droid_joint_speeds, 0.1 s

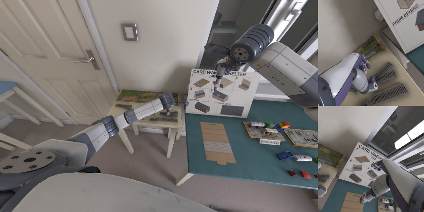R joints 86 31 -67 97 -124 94 -122, 616 -103 307, 0 0 -100, 100 0 0, 96, tips 15 -12 123, 21 106 124, 4 106 125, -13 107 122, -28 104 102. L joints 42 23 -54 95 13 -86 64, 602 109 30, 0 -1 -100, -97 -24 0, 15, tips 17 -26 106, 18 -67 107, 6 -43 73, -10 -40 63, -22 -40 58. Torso joints 658. Camera 125 24 607, 64 21 -74, 31 -95 0

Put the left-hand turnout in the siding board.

[0.00, 0.00, 0.00, 0.00, 0.00, 0.00, 0.00, 0.00, 0.000, 0.000, 0.000, 0.000, 0.000, 0.000, 0.000, 0.000, 0.000, 0.000, 0.000, 0.000, 0.000, 0.000, 0.000, -0.09, 0.00, -0.03, 0.04, -0.07, 0.02, 0.06, 0.84, 0.000, 0.000, 0.000, 0.000, 0.000, 0.000, 0.000, 0.000, 0.000, 0.000, 0.000, 0.000, 0.000, 0.000, 0.000, 0.000]
